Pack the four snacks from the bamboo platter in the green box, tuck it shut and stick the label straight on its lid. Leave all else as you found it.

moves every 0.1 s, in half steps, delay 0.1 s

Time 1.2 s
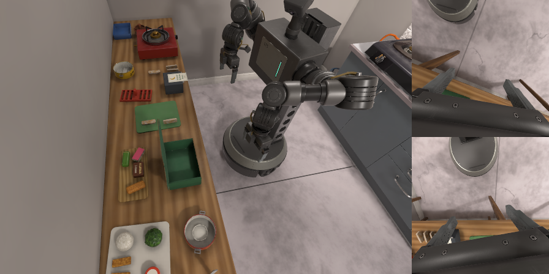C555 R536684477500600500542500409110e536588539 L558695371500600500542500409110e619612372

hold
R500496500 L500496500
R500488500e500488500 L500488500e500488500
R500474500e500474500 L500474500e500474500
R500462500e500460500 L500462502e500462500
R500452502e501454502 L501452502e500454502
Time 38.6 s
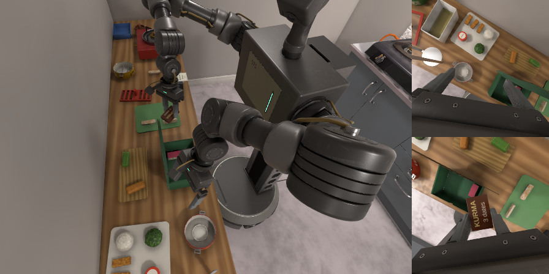C555 R472680402496598482423509563045e459590470 L490660312467593482452500588110e546566282

R537572419497536512500
R521574417497538514500
R509574416496540516500
R499576415498544518500
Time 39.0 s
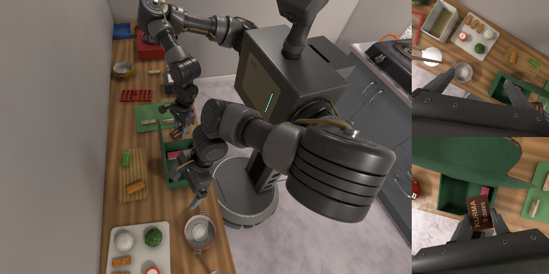C555 R481696384483597483444504583045e460600434 L490660311467593482452500588110e546566282

R492574418498546518500
R486566424498544518500
R483554438498540516500
R488532464497526512500
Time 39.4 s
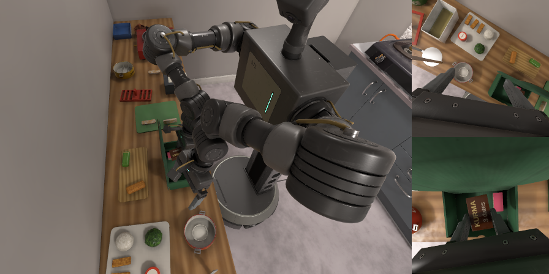C555 R479710368468594490470500595045e470612411 L490660311467593482452500588110e546566282

R493512488499512506500
hold
hold
hold
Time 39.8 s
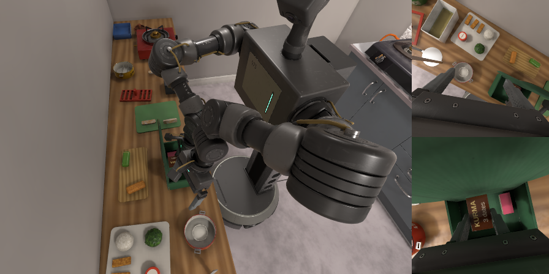C555 R478713366463593492478500598045e471613408 L490660311467593482452500588110e546566282

hold
R500528500
R500556500
R500574502
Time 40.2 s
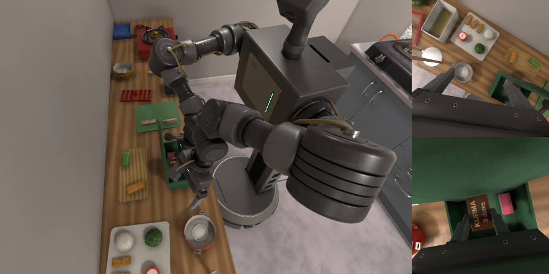C555 R478714365463593492478500598045e471615408 L490660311467593482452500588110e546566282

R498572501e504552491
R500564500e501548494
R502548500e500548502
R502536500e496544507
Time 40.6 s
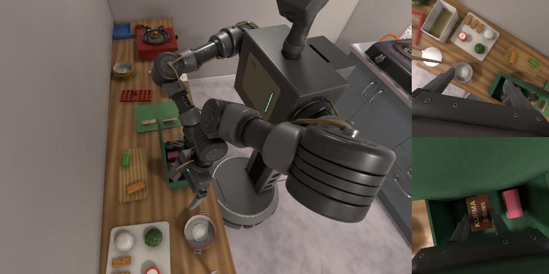C555 R478730365464593492478500598045e472628407 L490660311467593482452500588110e546566282

R500526502e496536509
R500516502e499524506
R500506500500500500504
hold
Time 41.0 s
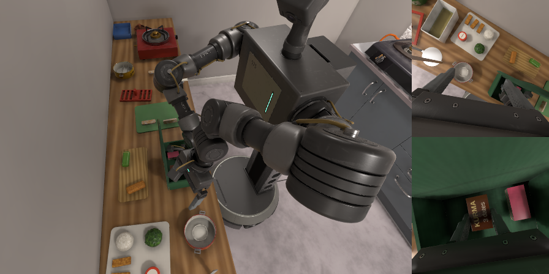C555 R478734366463593492478500598045e471633408 L490660311467593482452500588110e546565282

hold
hold
hold
hold
R500476500
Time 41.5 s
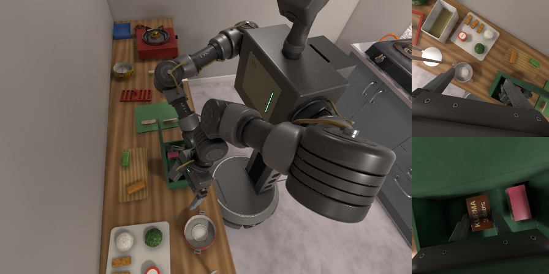C555 R478734366464593492478500598049e471633408 L490660311467593482452500588110e545565282

R500450500
R500422500
R501408502500498500492e494424507
R503398513499486498500e490390522
